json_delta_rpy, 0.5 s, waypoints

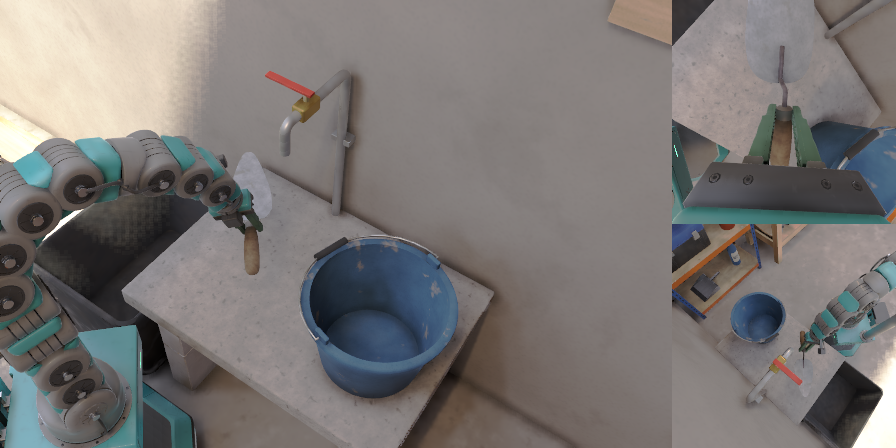R 423 249 211, 31 23 -92, 95 -14 29, 22. Camera 371 -659 1298, 16 63 -76, 98 -19 5

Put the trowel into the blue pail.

{"arm": {"position": {"x": 41.7, "y": -179.8, "z": 74.3}, "rotation": {"roll": -3.3, "pitch": 0.1, "yaw": -14.4}, "grip": 0.00}}
